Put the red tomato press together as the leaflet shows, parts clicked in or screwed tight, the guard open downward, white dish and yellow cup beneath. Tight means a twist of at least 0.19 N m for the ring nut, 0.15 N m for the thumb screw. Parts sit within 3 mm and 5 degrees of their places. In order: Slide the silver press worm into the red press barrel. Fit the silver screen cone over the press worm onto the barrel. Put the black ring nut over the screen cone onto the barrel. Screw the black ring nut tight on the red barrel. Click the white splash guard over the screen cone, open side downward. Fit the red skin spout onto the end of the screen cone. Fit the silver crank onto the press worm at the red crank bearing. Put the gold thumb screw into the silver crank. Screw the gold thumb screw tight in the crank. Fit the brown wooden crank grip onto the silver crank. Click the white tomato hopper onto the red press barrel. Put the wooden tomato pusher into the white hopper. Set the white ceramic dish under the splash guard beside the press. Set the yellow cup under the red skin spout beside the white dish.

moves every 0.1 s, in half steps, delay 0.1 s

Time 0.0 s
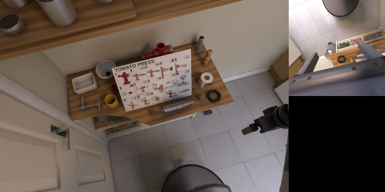C566 R600666286500600500403500477110e575619206

hold
R500494500
R500482500e500482500
R500468500e500464500
R502456500e500456500
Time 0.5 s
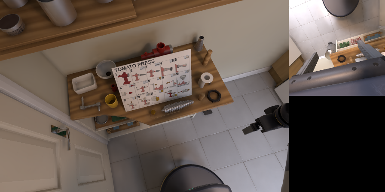C566 R600663286500600500403500477110e575618206

R502446500e500458502
R500450500e500458502
R500458498e500458500
R500460498e500458500
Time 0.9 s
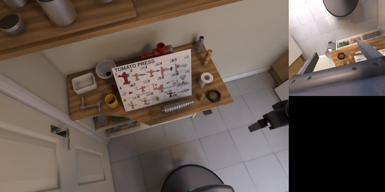C566 R600653286500600500403500477110e575608206

R500458500e500460500
R500464500e500460500
R500478500e500464498
hold
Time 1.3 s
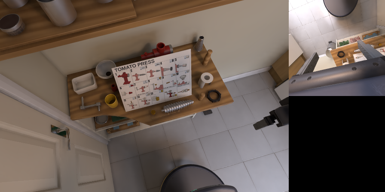C566 R600644286500600500403500477110e575599206

hold
hold
hold
hold
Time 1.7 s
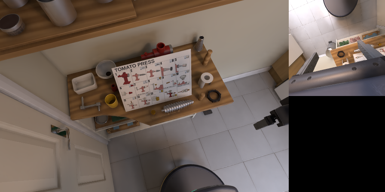C566 R600644286500600500403500477110e575597206

R481540485501476508464
R462580471503452518500
R455594465504444520500
R453594464506446521500
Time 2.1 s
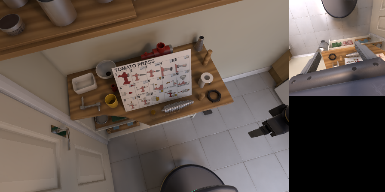C566 R594656282491600500411492455090e574597202

R451596462506446521500
R451598462508444523500
R453596462508446523500
R453596458510446521500
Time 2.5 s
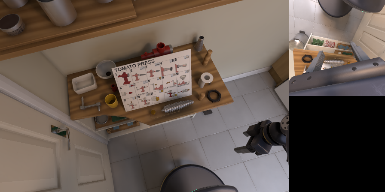C566 R583678274475597499439483422074e573597197

R451598458510446521500
R449598456510444521500
R449600454512444521500
R453592454513450519500
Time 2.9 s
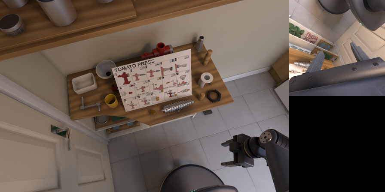C566 R572700264462592493480484403074e574597201

R472554472507470511500
R493516491
hold
hold
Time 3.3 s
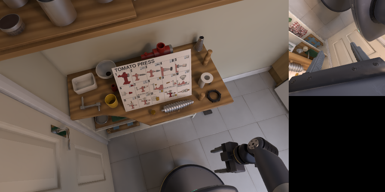C566 R567710259457590489499487401074e576597208

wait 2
B506499500
B516498500
R500500504 B526497501
B536495501
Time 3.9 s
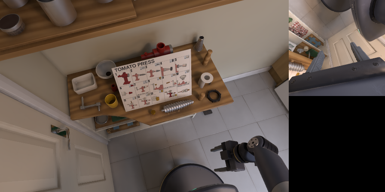C566 R567710261457590489499488401074e576597211

B545494501
B553493502
B558493502
B562492502
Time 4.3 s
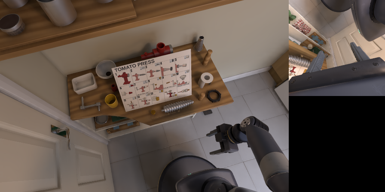C566 R564710281457590489499488401074e574597230

B565492502
B566491502
B564492502
B560492501
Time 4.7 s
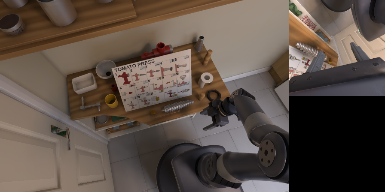C566 R561710309457590489500487401074e570597259

B554493501
B546494501
B538495501
B529496501
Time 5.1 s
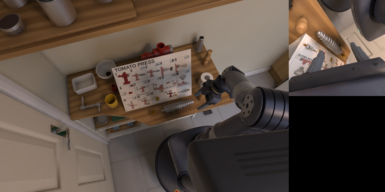C566 R557710334457590488500487401074e567597283

B519498501
B508499500
hold
hold
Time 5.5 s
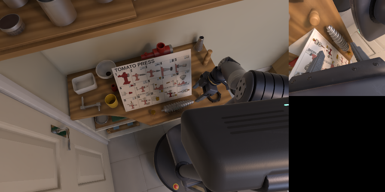C566 R556710343458590488501487401074e566597292

hold
hold
R478526496505486507500
R457552490513470511500
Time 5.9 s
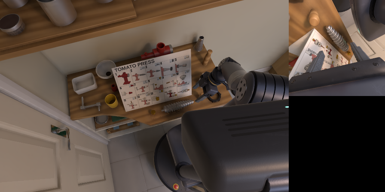C566 R556710342457590488500487401074e566597292

R451560490515466511500
R455554490515468511500
R474532494509482507500
R492510497504494502500
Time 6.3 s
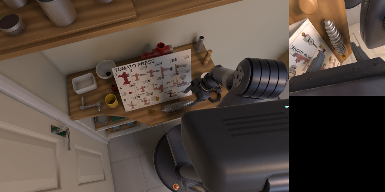C566 R546722340453587486525498403074e567599305

hold
hold
R486526497
R472552493498502500500
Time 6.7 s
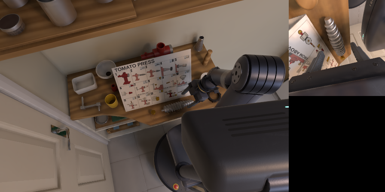C566 R545723340452587487527500404074e567599306

R468558493
R471554491
R475544492
R484530495
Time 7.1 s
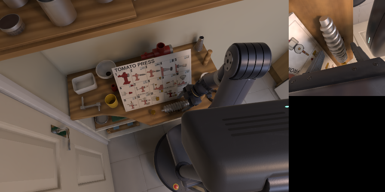C566 R539734339452587486527499404074e566604321

R492514497
R498504498
hold
R502498500500500500460
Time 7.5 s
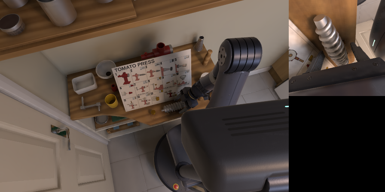C566 R536740338452587486527499404074e564606327

R502498500500500500460
R500500500500500500460
R500500500500500500460
R500500500502500500460
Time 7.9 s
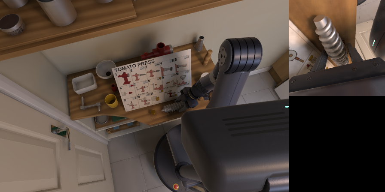C566 R536740338452587486527499404051e564606327

R502498500502500500490
R502494500500500500490
R500474500500500500490
R500456498
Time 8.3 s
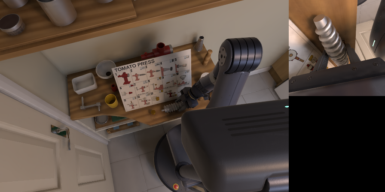C566 R536739338452587486527500404048e564606327

R502466496
R502486500
hold
R500498500
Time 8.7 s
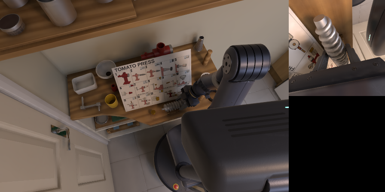C566 R536733338453587487527500404048e564602318

hold
hold
hold
R523466532503484506500
R549434561505468511500
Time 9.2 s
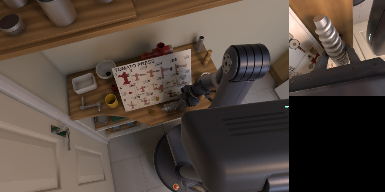C566 R536733338453587487527500404048e564602318

R570426569503468508500
R579434563502476502500
R585440562500482498500
R589442564498486496500
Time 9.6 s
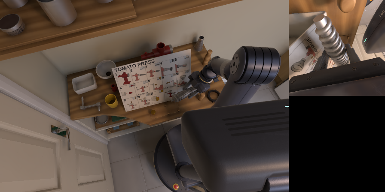C566 R549719351452585479547504412048e569601314

R588450570499488494500
R585456578499490492500
R579462583499492492500
R572468591501494490500
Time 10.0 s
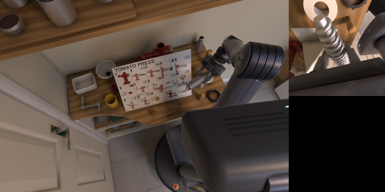C566 R568708367458587473555501416048e574604320

R559474602505500490500
R540482610507506491500
R510488615507514493500
R475496616504522498500
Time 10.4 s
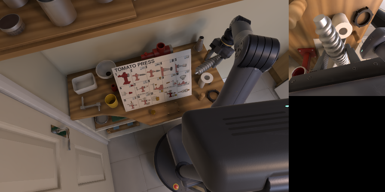C566 R581703389465590475555499417048e579610332

R444502607502528504500
R423508597499532510500
R410514586497532514500
R413518574495532514500
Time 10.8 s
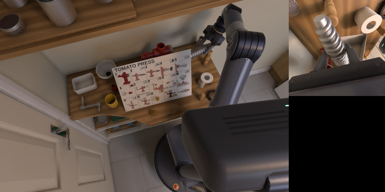C566 R571704412459590483538500408048e577619345

R446510543497520510500
R481500514
hold
R500496498
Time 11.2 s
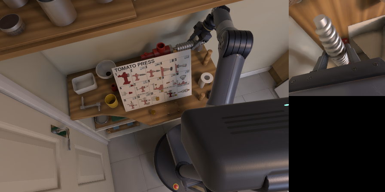C566 R558707423451586488524500403048e574625352

hold
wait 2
R500494496
hold
hold
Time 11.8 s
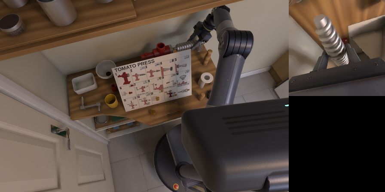C566 R558707422451586488524500403048e574625352

hold
R488496495
R475496492500500500500
R467496489
R467496489
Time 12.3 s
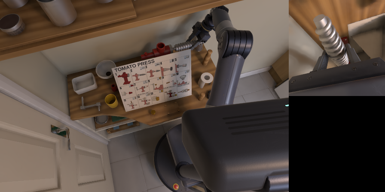C566 R555707422451586488524500403048e573624351

R465496489500500500500
R459496488
R451496486
R449496485
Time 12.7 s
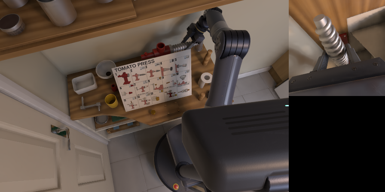C566 R547707420452587488524500403048e569622349

R447496485500500500500
R449494485
R469496489
R490496495
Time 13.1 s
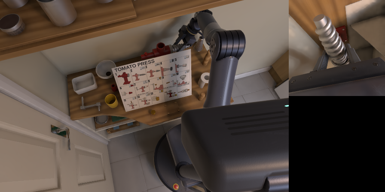C566 R535707417452587488524500403048e564620347

hold
hold
hold
hold
R516500501500500500512
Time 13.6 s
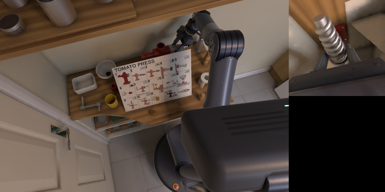C566 R534707416452587488524500403048e563619347

R534500507
R541502508
R538502505
R522500502
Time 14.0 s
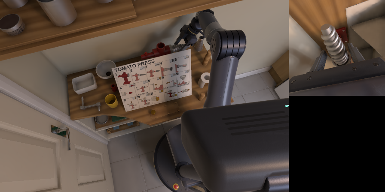C566 R540707418452587488524500403060e566620348

R508498501
hold
R500500498500500500460
R500500498500500500460
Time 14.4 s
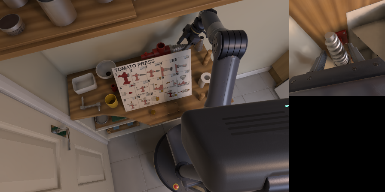C566 R543707419452587488524500403060e567621349

R500498498500500500460
R500498498500500500460
R500498498500500500490
R500498498502500500490
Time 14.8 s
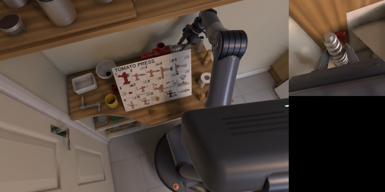C566 R543707418452587487524499403044e567621349

R498498498502500500490
R490496495500500500500
R479494492
R469494491
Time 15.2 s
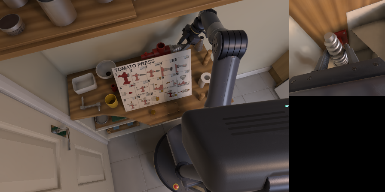C566 R542707418452587488524500403044e567621348

R467496489
R469498489
R477496492
R488496495
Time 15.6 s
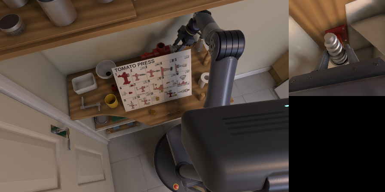C566 R535707417452587488524500403044e563619347

hold
hold
R494498497
R498498498500500502522
hold
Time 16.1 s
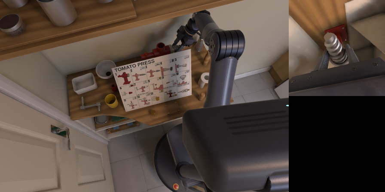C566 R534707416453587488524500403044e563619347

R500498498
hold
R504496498
R512480501
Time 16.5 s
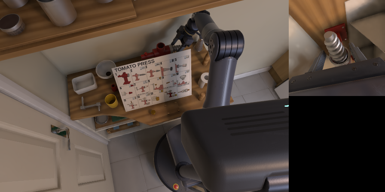C566 R534707416452587488524500403066e563619347

R522462504
R526454504
R524458502
R516474501
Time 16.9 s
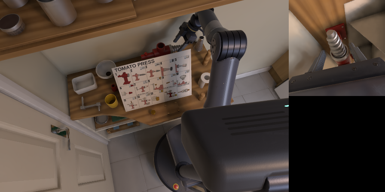C566 R538700417452587488524500403066e565618345

R506492501
hold
R500498498
R508500501500502500492
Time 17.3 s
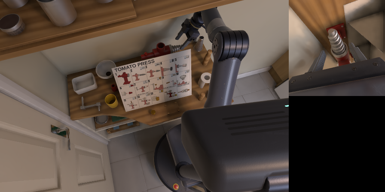C566 R540697418452587488524500403066e566618345

R548504520500520502500
R592510544500540504500
R611516556500548504500
R611524560502550504500
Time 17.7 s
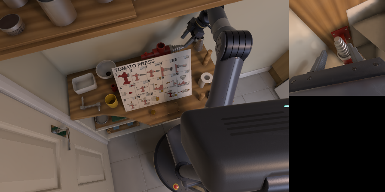C566 R547698421450586493513500401058e571619346

R607530558501550506500
R610532554503550506500
R612534552505552507500
R602532543503548506500
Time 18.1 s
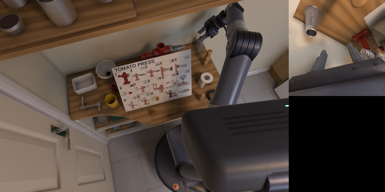C566 R574705436448584516471500404058e583626351

R564520526502530504500
R521506508502510500500
R500498500502502498500
hold
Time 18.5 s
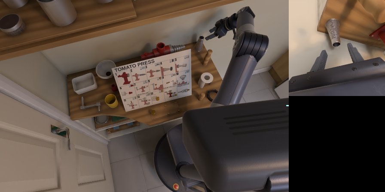C566 R589709443450582529450500414058e589630353

R496502500
R485520509
R474540518
R470546519500502500500
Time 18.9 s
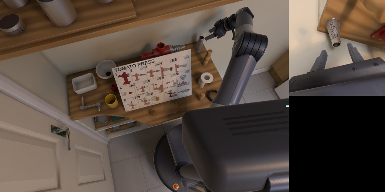C566 R588710443451582529449500414058e589631353

R472542516
R477534512
R483526509
R492512503
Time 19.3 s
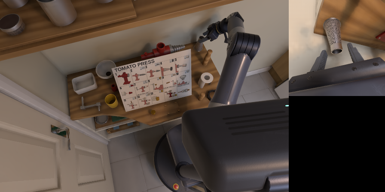C566 R582721448451582529449500414058e587636358

hold
hold
R500498498500500500460
R500498498500500500460
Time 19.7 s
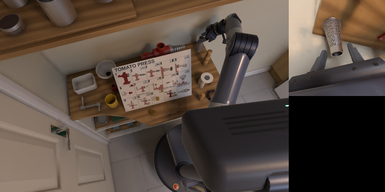C566 R580723449451582530449500414057e586637359

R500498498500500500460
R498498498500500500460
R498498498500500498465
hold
